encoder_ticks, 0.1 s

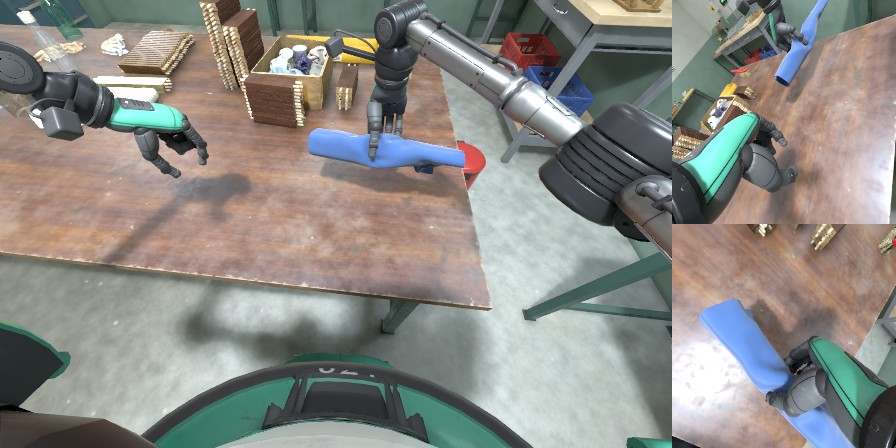R joints 80 14 -70 61 68 -96 44, 551 -48 154, -57 1 -82, 82 -2 -57, 28, tips 20 18 125, 19 63 127, 4 58 127, -13 55 122, -28 52 109. L joints 30 84 -25 114 99 -58 -23, 444 303 194, -1 0 -100, -70 72 0, 20, tips 15 -22 124, 16 -72 125, 6 -43 74, -10 -41 66, -21 -39 60. Torso joints 284. Base. Head 4 52. Camera 110 4 526, 55 4 -83, 6 -100 -1
2963,2207,1255,2740,2819,959,2551,28,20,18,125,19,63,127,4,58,127,-13,55,122,-28,52,109,2390,3002,1763,3346,3175,1385,1788,20,15,-22,124,16,-72,125,6,-43,74,-10,-41,66,-21,-39,60,284,0,0,2048,2090,2637

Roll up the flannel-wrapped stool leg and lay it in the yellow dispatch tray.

2963,2208,1255,2743,2819,958,2553,14,18,53,115,20,41,119,5,46,121,-12,51,120,-28,52,109,2387,3007,1764,3347,3179,1390,1786,20,15,-22,124,15,-71,125,6,-44,74,-10,-41,66,-21,-39,59,284,0,6,2052,2089,2637
